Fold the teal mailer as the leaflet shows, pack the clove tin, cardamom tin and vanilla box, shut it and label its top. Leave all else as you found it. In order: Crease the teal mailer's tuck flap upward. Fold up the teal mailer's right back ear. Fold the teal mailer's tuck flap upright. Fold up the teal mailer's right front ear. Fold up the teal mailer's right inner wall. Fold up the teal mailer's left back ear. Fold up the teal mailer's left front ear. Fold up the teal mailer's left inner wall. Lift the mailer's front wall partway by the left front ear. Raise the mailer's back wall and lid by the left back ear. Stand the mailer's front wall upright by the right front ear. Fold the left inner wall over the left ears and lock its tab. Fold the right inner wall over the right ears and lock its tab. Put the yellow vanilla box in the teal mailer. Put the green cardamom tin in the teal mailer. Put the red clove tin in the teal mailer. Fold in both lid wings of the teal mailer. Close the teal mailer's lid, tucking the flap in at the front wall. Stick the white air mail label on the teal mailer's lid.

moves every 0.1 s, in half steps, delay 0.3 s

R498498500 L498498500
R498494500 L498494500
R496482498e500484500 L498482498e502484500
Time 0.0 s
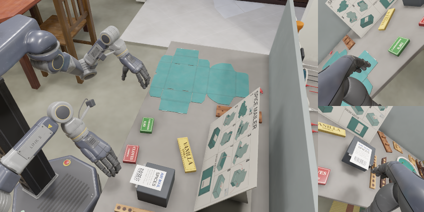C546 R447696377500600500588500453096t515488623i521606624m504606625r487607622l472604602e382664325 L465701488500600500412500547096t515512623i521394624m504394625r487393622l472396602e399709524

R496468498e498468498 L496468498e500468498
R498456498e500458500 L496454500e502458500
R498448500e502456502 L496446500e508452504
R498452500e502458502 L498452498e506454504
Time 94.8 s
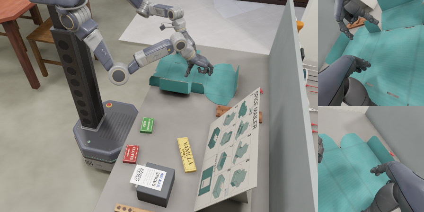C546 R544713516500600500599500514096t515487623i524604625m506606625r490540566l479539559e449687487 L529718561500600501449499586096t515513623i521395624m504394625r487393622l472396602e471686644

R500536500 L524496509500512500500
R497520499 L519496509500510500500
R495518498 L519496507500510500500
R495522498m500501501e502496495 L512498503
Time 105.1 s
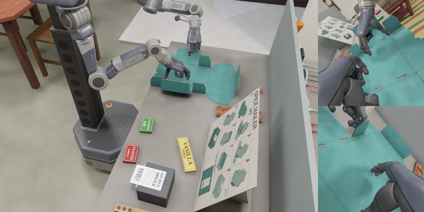C546 R513723524500600500599500514096t515488623i524606624m506606626r490540566l479539559e418702498 L534716567498599484514516598029t516484607i516422607m506457574r490460566l479461559e480680642

R499520498 L443558533509504500500
R499520498 L463564519e453522499
R499524498m500501500 L482544508503500501500
R497528499 L496520500
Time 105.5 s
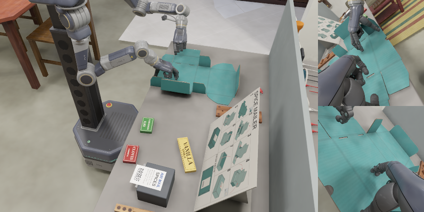C546 R501727526501600500598499518096t515488623i524606624m506606625r490540566l479539559e405704507 L517723578500600492516508598029t516484607i516422607m506457574r490460566l479461559e463688649

R497530499m500502501
R497532499 L501506497
R497534499t500502501m500503502
R497536497 Lt500501500
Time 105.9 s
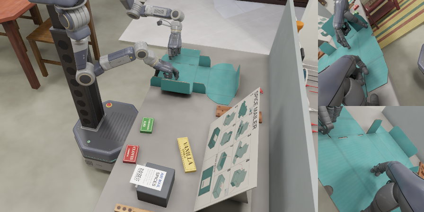C546 R502728527503600500598497518096t515486622i524606624m506605624r490540566l479539559e404704508 L512732581500600494516506599029t516484607i516422607m506457574r490460566l479461559e456691649

Rt501504501m500504502
Rm499505502
Rt501505502
R497538499m499505502
Rt501506502m499506501 Lt501501500
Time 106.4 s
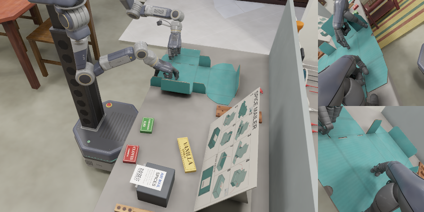C546 R502728527504600500598496518096t515485622i524606624m507604624r490540566l479539559e404704508 L512732581500600494516506599029t515484607i516422607m506457574r490460566l479461559e456691649

Rm499506501
Rt501506502m499507501 L503506497i500499501
Rt501507502 L501506484
Rm499507501 L499506470501498502500t502501500
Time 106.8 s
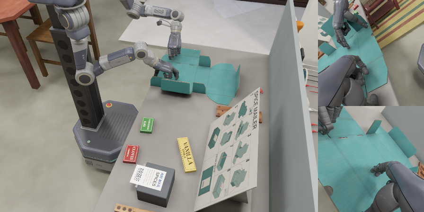C546 R502728527504600500598496518096t515486622i524606624m506605625r490540566l479539559e403705508 L511732581500600494516506599029t515484607i516422607m506457574r490460566l479461559e456691649

L498506472
Rt502507503m500508501 L501506484
L501504488
Rt502508502m500508500 L501502488
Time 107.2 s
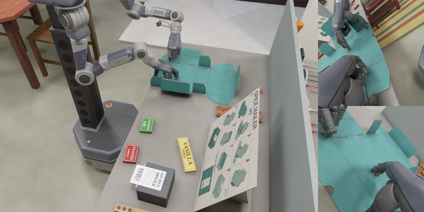C546 R502728527504600499598496518096t514486622i524606624m506605625r490540566l479539559e403705508 L511732578500600495515505599030t516485607i516423607m506457574r490460566l479461559e457691648

Rm500509500 L501496488
Rt502508503 L501492488t500498499
L501486488t500497499
Rt503509503m500510500 L500480485i500501499
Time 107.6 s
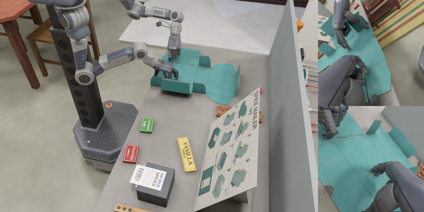C546 R502728527505600499598496518096t514487623i524606624m506605626r490540566l479539559e403705509 L511731578500600495515505599032t517486608i516422608m506457574r490460566l479461559e457691648

Rm500510499 L497470479t500496498
L495462469498500501500t499495498
L493456457496500502500t499494497
Rt503509503 L489456448492500502500
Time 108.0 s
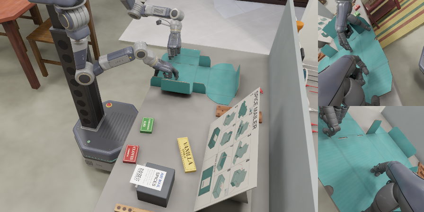C546 R502728527505600499598496518096t515487623i524606624m506605626r490540566l479539559e403705509 L511728577500600495515505599033t517487608i516422608m506457574r490460566l479461559e458691648

L486464436480502505500t499493496e508504488
Rt504510503m500500501 L485478430468502508500t499494497e491516480
Rm500498501 L486500427464502508500t499496498e475528470
Rm500496502 L489516433466500507500t499501500e468532464
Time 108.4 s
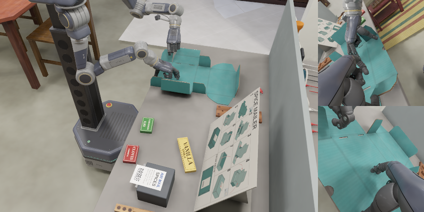C546 R502728527503600499598497518096t514487623i524606624m506614624r490540566l479539559e404704508 L509717571500600491514509599030t517485607i516423607m506457574r490460566l479461559e461689648

Rm499494502 L492532440478500504500t499504501e476526467
Rt503510503i500499501m499493502 L490540445t500504501e489516472
Rt503511503m498491502 L492544459t500504501e493510479
Rm498490503 L496544471t500504501e492508484
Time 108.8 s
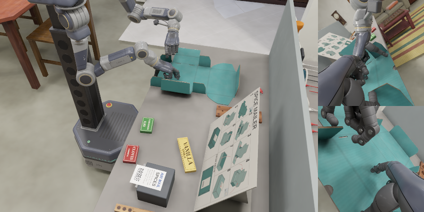C546 R502728526502600499598498519096t516487623i524606624m507614624r490540566l479539559e405705507 L506716555495595468514532594024t515479605i516423607m506457574r490460566l479461559e458694642

Rm498489503 L499536483
Rt503513504m498487504 L500526491t500503500
Rm499486504 L500516496
Rt503514504i500501500m499485504 L500508496
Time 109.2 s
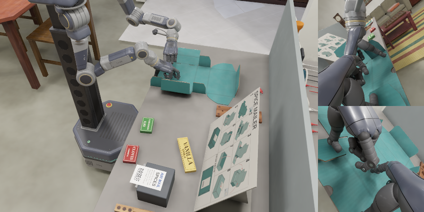C546 R502728526503600499598498519096t515486622i524605625m507613623r490540566l479539559e405704507 L504726547495594466514534593028t515483607i516423607m506457574r490460566l479461559e456696637

Rm499484504 L503492501t501502500
R495534498t503514504m499482504 L503472507
R495522498m499481504 L510448526t501501500
R495506498t503515504i500502499m499480504 L514436549t501501500
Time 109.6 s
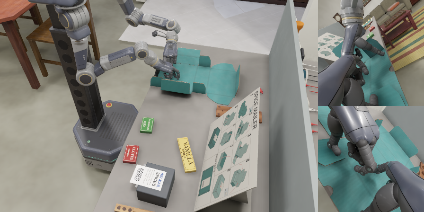C546 R502728527503600499598497519096t515486622i524605625m507613624r490540566l479539559e404704508 L504727547496594467514533593029t515484607i516423607m506457574r490460566l479461559e456697636

R496486500t502514504m498479503 L521456554503500501500t501500500e512482530
R496468502m499482502 L526488547506500499500t500499500e518480525
R513470505501490502500t499496499m500498500 L537506551511500499500e523480522
R535488508500476500500t498490497m501511499 L547512564513500499500e528476522
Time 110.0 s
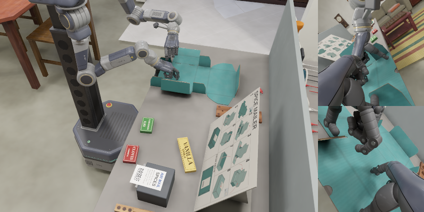C546 R502727526501600499598499519095t517494625i523604625m506604626r490540566l479539559e405705507 L506716555496594467514534593030t516485607i516423607m506457574r490460566l479461559e457695640

R547500511500470500500t498489497m501513498 L552514571514500498500e531470525
R551502514500468500500m501510498e567480449 L554514574514500498500
R551502516500468500500 L553514572514500498500
R551502514502468499500 L553514572516500497500
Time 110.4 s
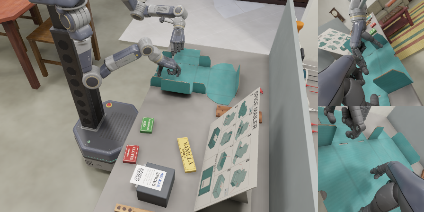C546 R507723528500600499595500530093t516493625i523603625m506600627r490540566l479539559e413704501 L516717568496597474514526596029t516484607i516423607m506457574r490460566l479461559e462691645

R548508513502468499500 L553516572516500497500
R545514512502470499500 L550520570516500497500
R529520506502482499500 L541538556514500498500
R510522502 L529558539510500498500e518488496
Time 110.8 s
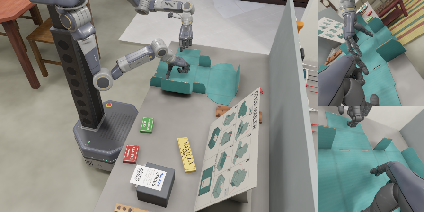C546 R519724531500600500585501553096t516488623i523603625m507606625r490540566l479539559e428699491 L528721585498599486515515598029t516484607i516423607m506457574r490460566l479461559e468684650

R498520501 L513550518
R495518498500500500500 L502528504
R495522498
R496526500497500503500 L499506498
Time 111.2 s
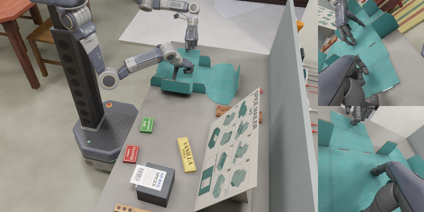C546 R524727533500600500579499562096t516488623i523603625m507605625r490540566l479539559e435695489 L537730596499600494515506599029t516484607i516423607m506457574r490460566l479461559e473680651

R496528500t499499500m500501501
R495532498
R495534498
R495536498i501505498m499503502 Lt500501500
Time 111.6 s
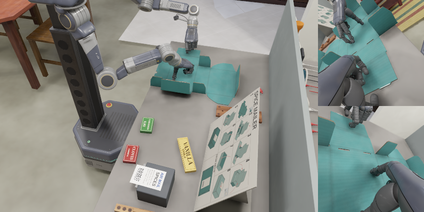C546 R524728533503600501578497562096t515487623i523602625m507605624r490540566l479539559e434696489 L537732596500600494515506599029t516484607i516423607m506457574r490460566l479461559e473680650

Rt499502501i501506498m499504502
Ri501507498 Li500499501
R494538496i500505498m499505502
Rt499503501i500501500m499506502
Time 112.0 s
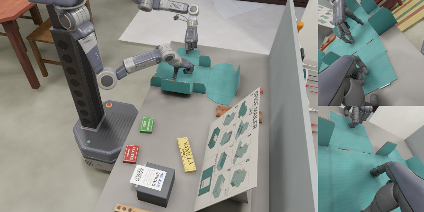C546 R525728533504600501578496562096t515486622i523602625m507604624r490540566l479539559e434696489 L537732596500600494515506599029t516483607i516423607m506457574r490460566l479461559e474680650

Ri500499500 L500506496t501501500
Rt499504501m499507501 L498506486
L495506474
Rm499508500 L495506476
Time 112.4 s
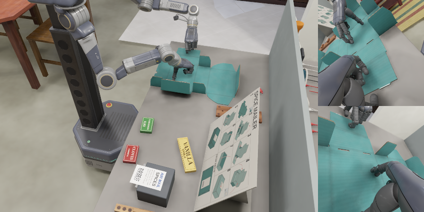C546 R525728533504600501578496562096t515486622i524606624m507604626r490540566l479539559e434696489 L537732596500600494515506599029t515484607i516423607m506457574r490460566l479461559e474680650

Rt499504501
Rm498508500 L499504489
Rt499505502m498509500 L499502489
L499496489
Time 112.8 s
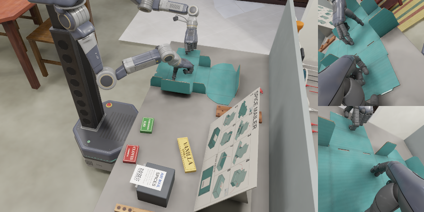C546 R525728533504600501578496562096t515486622i524605624m507604626r490540566l479539559e434696489 L536732594500600495515505599031t516485607i516422608m506457574r490460566l479461559e474680649

Rt499506502m498510500 L499492489
L499484489t500497499
Rm498511499 L499478487
L497470479t500496498
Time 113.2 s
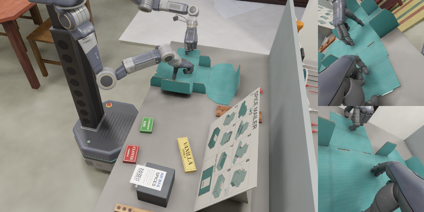C546 R525728533504600501578496562096t515486623i524606624m507604626r490540566l479539559e434696489 L536731593500600495515505599032t516486608i516422608m506457574r490460566l479461559e474681649

Rt499506502m498511499 L495462469t500495498
L492458458496500502500t500495497
Rm499503500 L487456447493502503500t499494497e510494498
Rm500500501 L484462437482502504500t499493497e504504494
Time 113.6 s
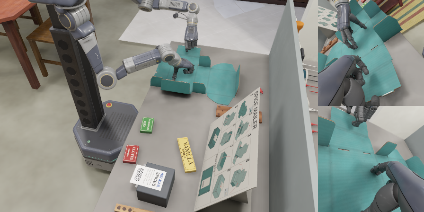C546 R525728533503600501579497562096t515486622i524606624m505611624r490540566l479539559e434696489 L536724592500600495514505599033t517487608i516422608m506457574r490460566l479461559e474679650

Rt500508503i500497502m501497502 L483476433469502505500
Rt500509502m501495502 L484492437462502509500t499495498
Rt500508503m501493503 L488504446462500509500t499499499
Ri499498501m500491503 L494510459466500507500t499502500
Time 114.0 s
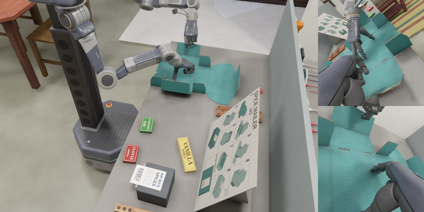C546 R525728533503600500579498562096t514486622i524606624m505616624r490540566l479539559e434696489 L534715583499599486514514598028t517482606i516422608m506457574r490460566l479461559e476678650

Rt499506502m500489503 L495514469471500504500t499504501
Rt499508503i499500500m500488503 L494510478482500504500t499504501
Rt499510503m500486503 L497504488490500502500t500504501
Rm500485503 L504500514t500504501
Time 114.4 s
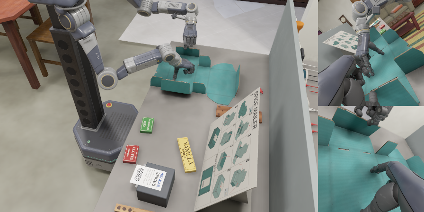C546 R525728533503600500579498562096t515486622i524605625m506615624r490540566l479539559e435696489 L531714572495592461514539591025t516479605i516422608m506457574r490460566l479461559e472685645

Rt499511503m500483503 L512498541
Rt499512503i499502499m500482503 L514504555e502486519
Rm500480503 L515514561e502486519
Rt498513504i499503499m501479504 L515520566498500501500e503488516
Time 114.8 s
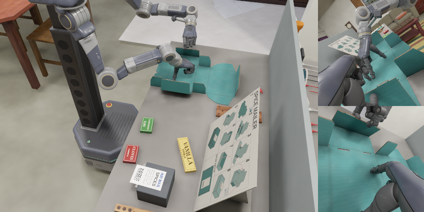C546 R525728533503600501578497562096t516485622i524604625m506614624r490540566l479539559e435696489 L531715573494589455513545588030t515484607i516422608m506457574r490460566l479461559e471687643

Rt498514504m501479503 L514522568496500502500t501500500
Rt498515504i499504498m501479503 L509516549
R489536496t498515504m500479503
Rm500479503 Lt500499500
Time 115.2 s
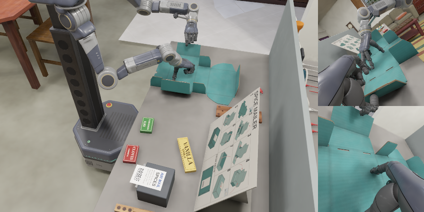C546 R525728533503600501578497562096t516485622i524604625m506611624r490540566l479539559e435696489 L534718588493588454513547587030t515485607i516422608m506457574r490460566l479461559e471684647

Rt498516504
Ri500504498m501480503 L501500497
Rt498516504
Rt498516504i501503499m501481504 L501502497t501495499i501505499
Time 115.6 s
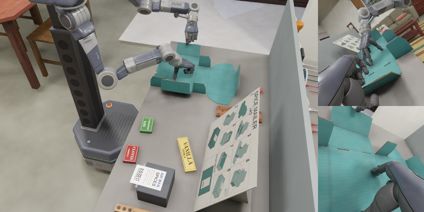C546 R525728533503600501579497562096t515485622i523604625m506607624r490540566l479539559e434696489 L535719592493588453513547587030t516484607i516422608m506457574r490460566l479461559e471683648

Rt498517504i501502499 L500504496502500499500t501494499
L500506496i501505500
Rt497518504 L500506496i500505500
Rm500481503 L500506496503500501500i500505500
L500506496504500500500t500499500i500505500
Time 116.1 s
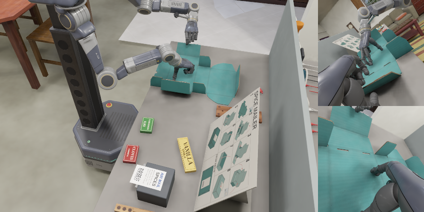C546 R525728533504600501579496561096t516486622i523604625m506606625r490540566l479539559e434696489 L535719592493588454513547587024t516480606i517425607m506457574r490460566l479461559e471683648

L500504496506500499500t500499500i500505500
Rt497518504 L500504496t500496500i500505500
Rt497519504 L501504497506500499500i501505500
L501504497506500499500t501496500i501505500
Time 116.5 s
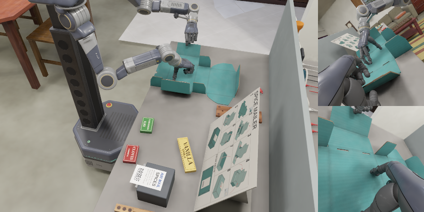C546 R525728533504600501579496561096t515486623i523602625m506606625r490540566l479539559e434696489 L535720591493589455513545588018t517477606i517431607m506457574r490460566l479461559e471683648

L501502497506500499500t501497500i501505500
L501502497508500498500t500497500i500505500
L501500497508500498500t500496500i500505500
Rt497520505 L501500497508500498500t500496500i500505500
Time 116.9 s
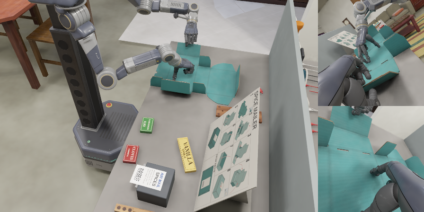C546 R525728533504600501579496561096t515486623i523602625m506606625r490540566l479539559e434696489 L534721591494591459514541590012t517474606i518437608m507457574r490460566l479461559e471683648

L503502497506500499500t500496500i500505500
Lt500496500i500505500
L500500496503500501500t500496500i500504500
L499494489508500498500t500496500
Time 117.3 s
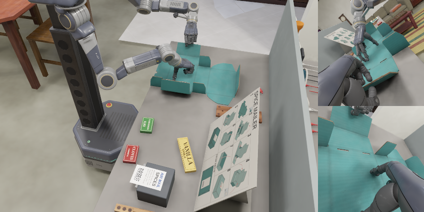C546 R525728533504600501579496561096t515487623i523602625m506607625r490540566l479539559e434696489 L534721591495593465514536592004t517469606i518443608m507457574r490460566l479461559e471683649

Rt497520504 L498490481512498497500t500499499i500502499
Rm501481502 L495490476513498499500t501492495i502508494m500500498r500500498l500500498
L495488476513500499500t502486491i503514489m500500497r500500497l501500497
L496482478513502499500t502484490i503516488m500500497e511488506
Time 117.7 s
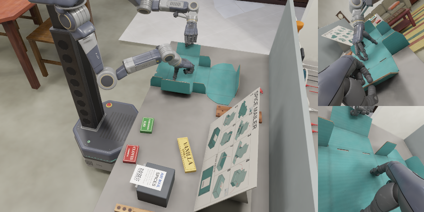C546 R525728533504600501579496561096t515487623i523602625m506607625r490540566l479539559e434696489 L534721590495595469514532594000t517465607i519447608m507457574r490460566l479461559e471683649

Rt497521504 L494472478511500499500t502485491m500500497r500500497l501499497e513484509
L495458474513500499500t502484492i503516489m500500497r500500497
L492448464516500497500m500500497l500500498
L491446451519500498500t503484491m500500497r500500497l500500498
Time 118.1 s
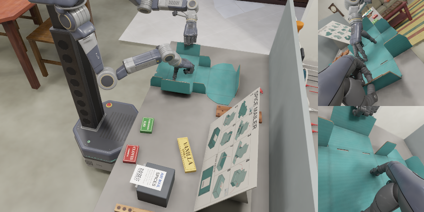C546 R525728533504600501579496561096t515487623i523602625m506607625r490540566l479539559e434696489 L533718585497597478514522596000t517463605i520449607m507457571r490460563l479461557e473681649

Rt497522504 L489454443519500498500t503484490i504516487m500500497l500500498
L487464438521500497500
L487474438521500497500m500500497r500499498l500499498
L490482445516500497500
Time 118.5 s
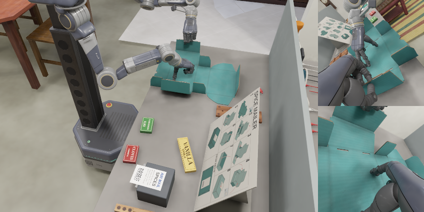C546 R525728533504600501579496561096t515487623i523602625m506607625r490540566l479539559e434696489 L531707578498599490514511598000t517463606i519449608m507456568r490460560l479460554e478676649

L493490455512500497500e529478478
L493498466506500499500i504517486m500499499r500499499l500499499e521484484
L496500478503500501500
L499502489
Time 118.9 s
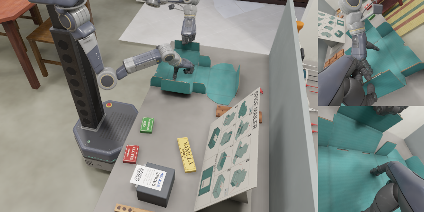C546 R525728533504600501579496561096t515487623i523602625m506607625r490540566l479539559e434696489 L529701566501600505514495599000t517463605i519449608m507456564r490459557l478459552e487671644

L501502497500502500500t503484491r499499499
L502502499
Rm500480503
Rt496521504 L501504497t503485492i504516488r500499500
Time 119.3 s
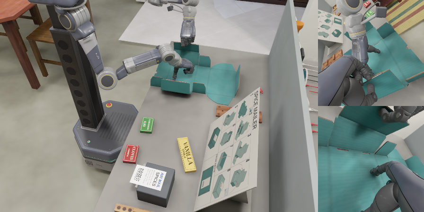C546 R525728533504600501579496561096t515487623i523602625m506607625r490540566l479539559e434696489 L527700562501600508514491599000t517463605i519449608m507455563r490459556l478458551e490668641

Rt496520504 Lt503491502i501507501m499502507
Rt496519504 Lt502511516i498485516m498497533r500500502l500501501
Rm501480502 Lt494534519i499460517m498471555r500503503l501502502
Rt496518504 L502502499t496546513i502455511m500447552r500503506l501502506
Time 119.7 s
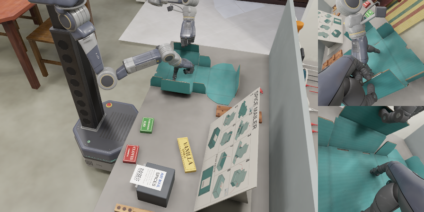C546 R525728533504600501579496561096t515487623i523602625m506607625r490540566l479539559e434696489 L527700561502600508514491599000t517463605i519449609m507456563r490458556l478458551e490668641

Lt498534503i503465500m501446528r500501507l501501504
Lt501518498i503484498r500500506
Lt502509498i504491498m501483500l500500502
Lt501504499i503495499m501491500r500500502
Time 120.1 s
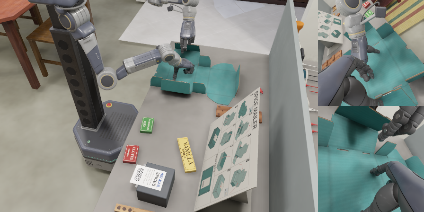C546 R525728533504600501579496561096t515487623i523602625m506606625r490540566l479539559e434696489 L527701561502600508515492599071t514500626i519407627m505420624r490460561l479460555e490668641

hold
Ll500500502
Lt500497501i500502501m500502500
L501494502t500489502i500511501m500511500
